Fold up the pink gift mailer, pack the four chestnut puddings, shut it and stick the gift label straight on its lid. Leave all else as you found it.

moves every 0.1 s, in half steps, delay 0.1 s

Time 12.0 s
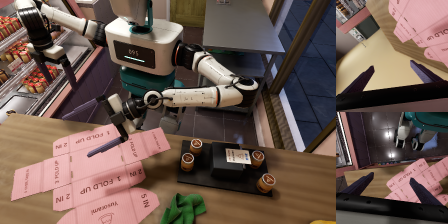C547 R391635414500600500591500459128e353580478 L426628346409527470539577450128e562612376

L464434552450534523500e488508492
L471452558448534516500
L478472560449534512500e486510492
L482490563450534507500e486508492
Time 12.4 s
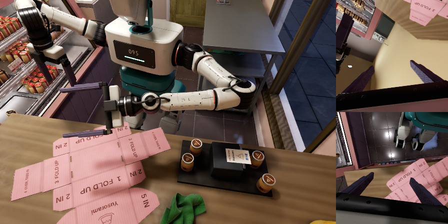C547 R391635414500600500591500459128e353580478 L418614357401501490509556418128e559613375

L488510565452532501500e483504493
L493524562455532497500e485504494
L498536558458530494500e487504494
L503544549463528491500e487502494
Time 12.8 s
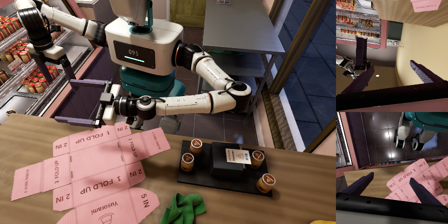C547 R391636414500600500591500459128e353580478 L415615371401500516485523404128e556615374

L505550541465526490500e483498495
L506552531468522489500e485498496
L509550526472520488500e487498496
L511544520479516488500e488498497
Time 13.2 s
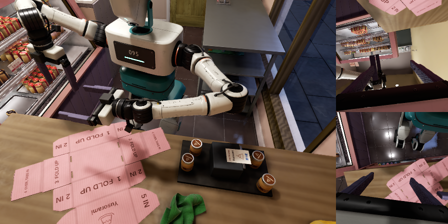C547 R391636414501600500591500459128e353581478 L416626380406514533467499406128e553615373

L509540513482512489500e490500497
L508532509486510492500e492500498
L507522504489506495500e494500498
L504514501495504496500e496500499
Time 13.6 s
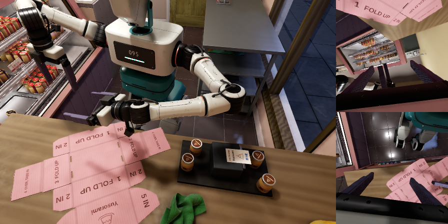C547 R391636414500600500591500459128e353581478 L418634384412526539457488411128e551615372

Le496498499
hold
hold
hold
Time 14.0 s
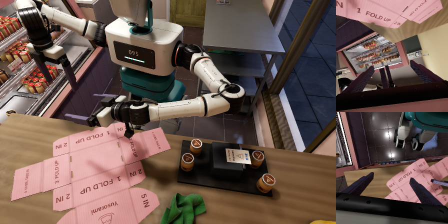C547 R391635413500600500591500459128e353581478 L419636384413528540455487412128e551615372

R492526471488534499462 L534536483480510482460
R485552444475570499500 L569572464460518466460
R481562434471582498500e493506504 L584584453453522460460
R479560434471582498500e499500498 L586586454454522458500
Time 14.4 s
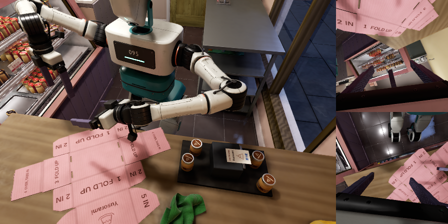C547 R389641407500600491577495437115e352582478 L426644380420545541447480418128e552610373

R478558433471580500500e504498487 L587584452454522456460
R480556440471574498500e506500479 L580576452458520459460
R488534463482546499500 L551546469472512473475
R495510488492516500500 L518516488
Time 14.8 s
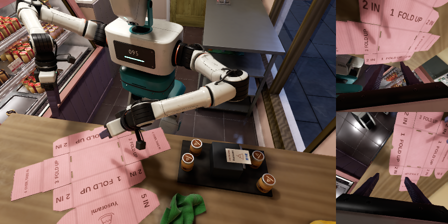C547 R385654393490596474529478407090e353582475 L444661370445578531428475436048e551601374

R501500498 L502502499499502498500
R500500500500500500500
L499500502
hold
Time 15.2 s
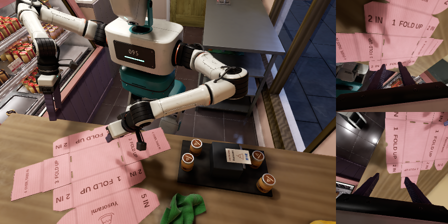C547 R384655392488595471522474406090e353582475 L446664368450582529425475438043e550600374

hold
hold
R494528477507538490460 L522520488489506488500
R485556456514578479460 L545540473477512479500
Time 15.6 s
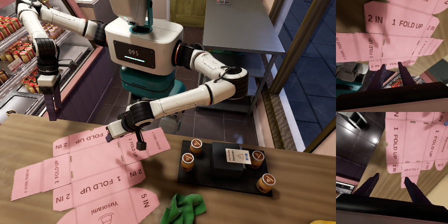C547 R384656391488595472518475405090e353582475 L447664368451582528425476439043e550600374

R482568445517592476460 L552550465472514475500
R484564448517592476500e535526414 L554548465472514475500
R488562449517590478465 L553544467472514473500
R489562445515590477500 L554544465470512473500
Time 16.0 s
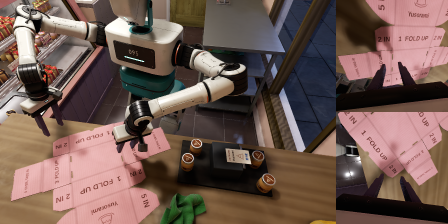C547 R380670380494600494449492414050e360586456 L458674361469594514415479452043e549597375

R489564445515592477500 L552544465470512475500
R488560449514584479500 L549540468474514476500
R493536467508552488500 L531524480484508485500
R498512487501518496500 L510508495495502494500
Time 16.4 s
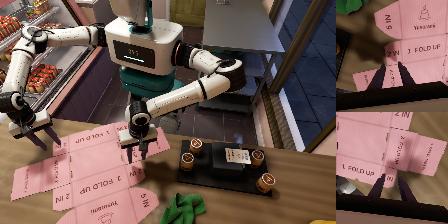C547 R378684369511599505408512462044e367600440 L469684354488599496407487464043e547595375

L502498501
hold
hold
hold
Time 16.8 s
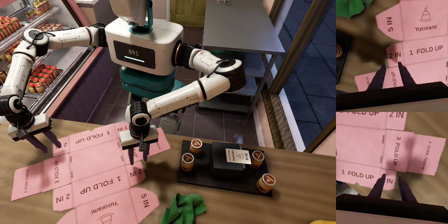C547 R378684368511599505407512465044e367602439 L470684354488599496407488465043e547594375

hold
hold
R502516499 L498518501
R502532499 L496534501
R502542499 L496542501
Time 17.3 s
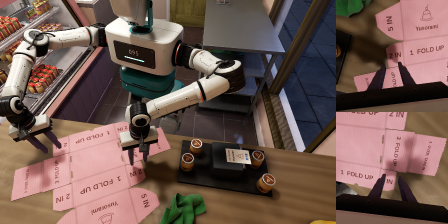C547 R379686368511599505407512464044e367602438 L469686354489599496407488465043e546595375

R505538497 L496538501
R513522498 L489522503
R518508503500502500500 L484506499500502500500
R519500528500514500500 L484502489500514500500
